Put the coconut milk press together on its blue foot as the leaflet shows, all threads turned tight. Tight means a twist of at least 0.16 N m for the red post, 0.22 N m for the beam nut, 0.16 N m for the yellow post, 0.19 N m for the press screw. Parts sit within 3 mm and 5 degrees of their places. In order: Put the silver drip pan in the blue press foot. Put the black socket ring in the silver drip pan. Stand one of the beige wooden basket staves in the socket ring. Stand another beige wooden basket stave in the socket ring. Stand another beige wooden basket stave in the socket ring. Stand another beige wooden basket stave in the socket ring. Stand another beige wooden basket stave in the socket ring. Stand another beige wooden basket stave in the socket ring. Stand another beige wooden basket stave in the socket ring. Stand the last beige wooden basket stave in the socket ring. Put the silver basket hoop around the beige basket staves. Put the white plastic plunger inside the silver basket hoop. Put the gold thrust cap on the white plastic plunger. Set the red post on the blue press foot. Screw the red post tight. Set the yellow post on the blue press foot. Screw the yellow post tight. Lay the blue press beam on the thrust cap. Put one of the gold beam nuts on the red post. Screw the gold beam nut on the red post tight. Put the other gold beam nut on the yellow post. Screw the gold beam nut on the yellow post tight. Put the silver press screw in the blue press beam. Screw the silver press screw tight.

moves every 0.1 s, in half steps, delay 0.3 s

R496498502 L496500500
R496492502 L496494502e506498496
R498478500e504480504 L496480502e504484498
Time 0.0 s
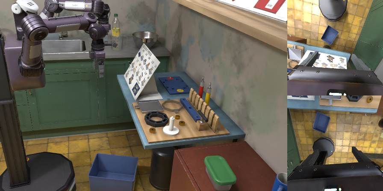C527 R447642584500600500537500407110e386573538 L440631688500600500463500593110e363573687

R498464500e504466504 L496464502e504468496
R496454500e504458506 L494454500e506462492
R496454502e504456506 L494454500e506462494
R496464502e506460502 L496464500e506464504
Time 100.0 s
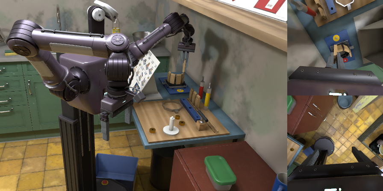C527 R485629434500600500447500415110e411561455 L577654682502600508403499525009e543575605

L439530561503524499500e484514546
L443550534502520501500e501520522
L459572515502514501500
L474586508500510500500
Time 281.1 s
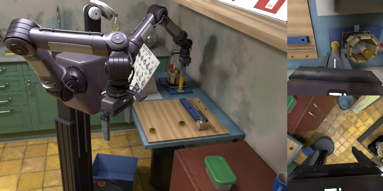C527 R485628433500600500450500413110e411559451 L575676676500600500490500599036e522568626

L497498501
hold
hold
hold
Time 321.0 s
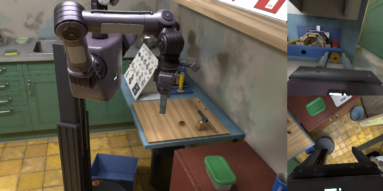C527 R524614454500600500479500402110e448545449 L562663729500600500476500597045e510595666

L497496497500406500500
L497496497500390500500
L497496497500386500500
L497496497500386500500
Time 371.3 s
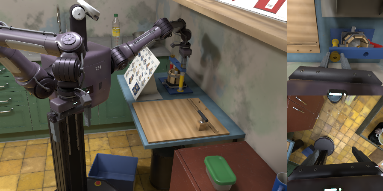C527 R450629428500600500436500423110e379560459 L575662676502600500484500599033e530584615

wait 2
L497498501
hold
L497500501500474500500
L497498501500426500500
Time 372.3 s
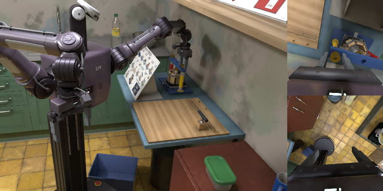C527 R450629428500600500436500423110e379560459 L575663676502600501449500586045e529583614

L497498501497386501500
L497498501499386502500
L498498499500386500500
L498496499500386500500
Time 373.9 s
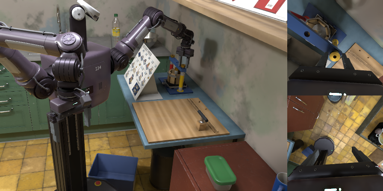C527 R450629428500600500436500423110e380560459 L575662676500600500580500440045e516571619

L496498498500386500500e500500500
L496498498500386500500e500502500
L498498499500384500500e502502501
L498498499500386500500e499500502
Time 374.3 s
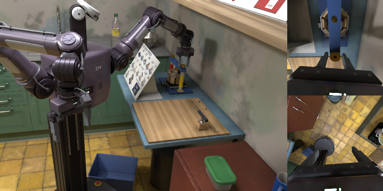C527 R450629428500600500436500423110e380560459 L575662676500600500597500525045e516571619

L496498500500412500500
L496498500500458500500
Le505502498
L498498499
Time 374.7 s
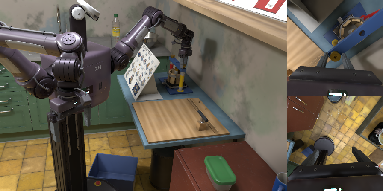C527 R450629428500600500436500423110e380560459 L575662676500600500545500589045e516570619

hold
hold
L496498500501500498476
hold
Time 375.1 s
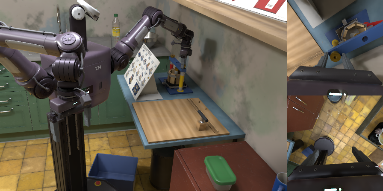C527 R450629428500600500436500423110e379560459 L575662676500600500535500594045e515570620

hold
hold
L498498499
hold
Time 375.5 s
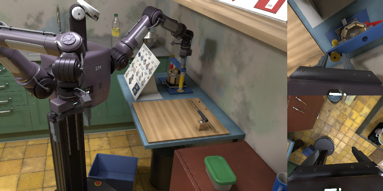C527 R449629428500600500436500423110e379560459 L575662676500600500535500594045e515570619

hold
hold
L496498498498526499500
L496498498500572500500
L496498498500600500500
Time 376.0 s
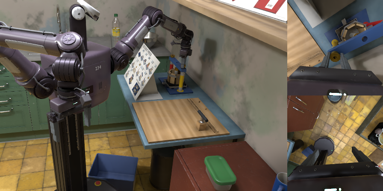C527 R450629428500600500436500423110e380560459 L575662676500600501535499594032e515570619

L496498498500608500500
L496498498500610500500
L496498498500608500500
L496498498500608500500
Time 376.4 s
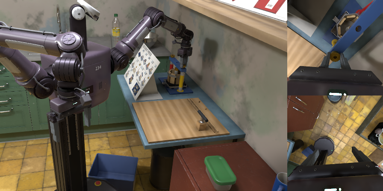C527 R450629428500600500436500423110e380560459 L575662676500600500573500568031e517571618

L496498498500608500500
L496498498500608500500e525528493
L496498498500610500500
L496498498500610500500
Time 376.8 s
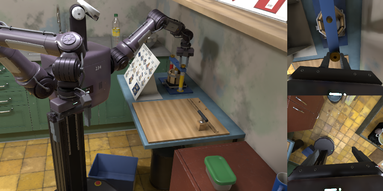C527 R450629428500600500436500423110e379560459 L575662676500600500600500490031e522575617

L496498498501608498500
L496498498501608498500e514520497
L496498498500610500500e504508500
L497498497500608500500e502502501
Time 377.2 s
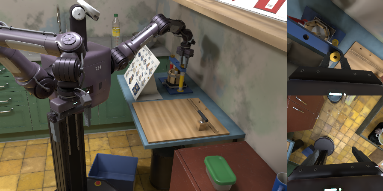C527 R450629428500600500436500423110e379560459 L575662676500600500559500419031e527580616

L497498497501608498500e503502499
L497498497501610498500e503502499
L497498497500610500500e500502500
L497498497500608500500e499500502
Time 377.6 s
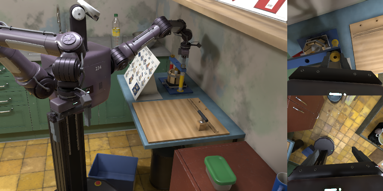C527 R450629428500600500436500423110e379560459 L575662676500600500479500402031e528583616

L496498498501608498500e501500503
L496498498501610498500e502500501
L497498497500608500500e499500502
L497498497500608500500e501502503
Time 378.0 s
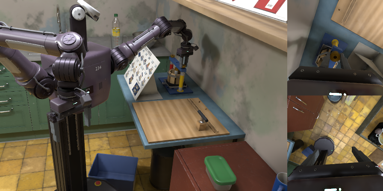C527 R450629428500600500436500423110e380560459 L575662676500600500413500450031e528583616

L497498497498610499500e499502502
L496498498498608499500e497500503
L497498497500608500500e502502501
L497498497500610500500e504508502
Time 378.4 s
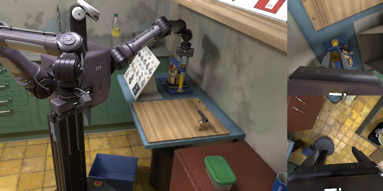C527 R450629428500600500436500423110e379560459 L575662676500600500405500532031e529583616

L496498498498610499500
L496498498498584499500e506514502
L496498498500538500500
hold
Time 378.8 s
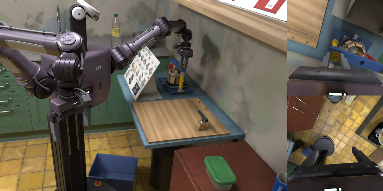C527 R450629428500600500436500423110e380560459 L575662676500600500461500592031e529583616

hold
hold
L497498497498500499514
hold
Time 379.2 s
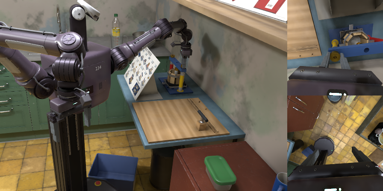C527 R450629428500600500436500423110e379560459 L575662676500600500498500600031e530585616

hold
L496498498
hold
hold
L497498501500474500500
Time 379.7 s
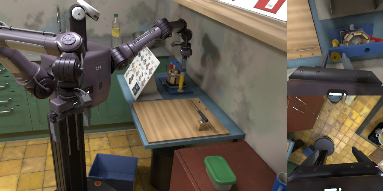C527 R449629428500600500436500423110e379560459 L575662676500600500498500600045e530585616

L497498501500428500500
L496496500500396500500
L496496498500388500500e479470498
L496498498500388500500
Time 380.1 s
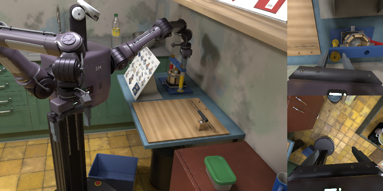C527 R450629428500600500436500423110e379560459 L576663676500600500482500598045e529585616

L496498498500388500500
L497498501500388500500
L497498501500388500500
L498498499500388500500
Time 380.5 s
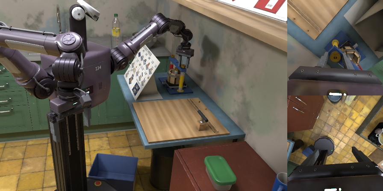C527 R449629428500600500436500423110e379560459 L575662676500600500414500551045e525579616

L496498498500386500500
L496496498500388500500
L496498500500388500500
L497498501500388500500
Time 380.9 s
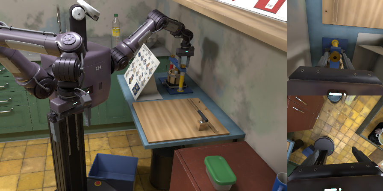C527 R450629428500600500436500423110e380560459 L576663676500600499406500466045e521575617

L498498499500388500500e493494501
L497498501502388501500e502498496
L497498501502388501500e501500498
L496498498500388500500e498500499
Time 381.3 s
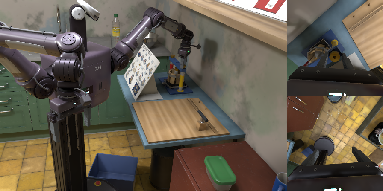C527 R449629428500600500436500423110e380560459 L575662676500600499465499406045e517571619

L496498498500388500500e500500500
L497498501500388500500e500500500
L497498501500386500500e500502500
L496498500500386500500e501502498
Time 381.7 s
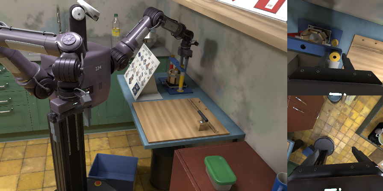C527 R450629428500600500436500423110e380560459 L575663676500600500549500413045e516571619

L498496499501388498500e503500499
L498496499500388500500e503500499
L496498500500386500500e499502502
L496500500500412500500
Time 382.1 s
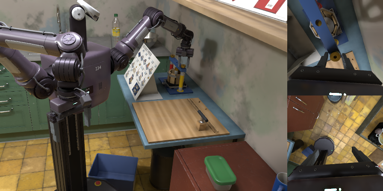C527 R450629428500600500436500423110e380560459 L575663676500600500598500482045e516571619

L498498499500460500500
L498496499
L496498498500500500500
hold
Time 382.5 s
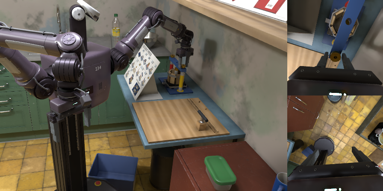C527 R450629428500600500436500423110e380560459 L575663676500600500586500551045e515571619

L497498501500500500476
hold
hold
hold
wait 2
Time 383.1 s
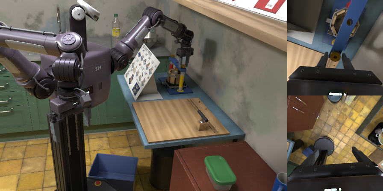C527 R450629428500600500436500423110e380560459 L575663676500600500585500552044e515571620

L496498498501526498500
L496498498501572498500e520508489
L496498498500604500500
L496498498500612500500
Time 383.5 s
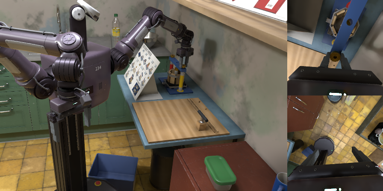C527 R450629428500600500436500423110e380560459 L575663676500600500587500549033e515571620

L496498498500612500500
L496498498500614500500
L496498498500612500500
L496498498500612500500
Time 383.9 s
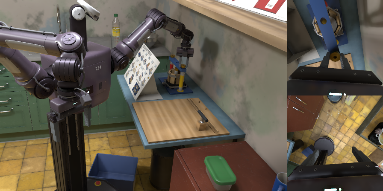C527 R450629428500600500436500423110e380560459 L575663676500600500597500474033e520573617

L496498498500612500500
L496498498500614500500
L496498498500614500500
L496498498500612500500e514522502
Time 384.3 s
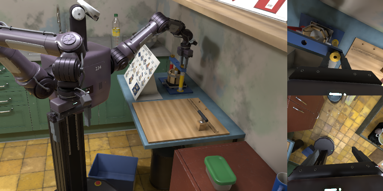C527 R450629428500600500436500423110e380560459 L575663676500600500543500410033e524577616

L497498497500612500500e506510502
L497498497500612500500e501504503
L497498497500612500500e499500502
L497498497500614500500e499500502
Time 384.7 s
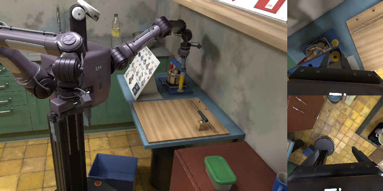C527 R450629428500600500436500423110e379560459 L575663676500600500458500409033e529583615

L497498497500614500500e499500502
L497498497500612500500e501500503
L497498497500612500500e501502503
L497498497500614500500e499502502
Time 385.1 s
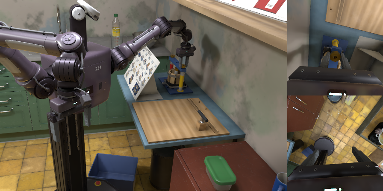C527 R450629428500600500436500423110e380560459 L575663676500600500403500474033e529583615

L495498496500614500500e501502503
L495498496500612500500e501502503
L496498498500612500500
L494498498500612500500e507512503
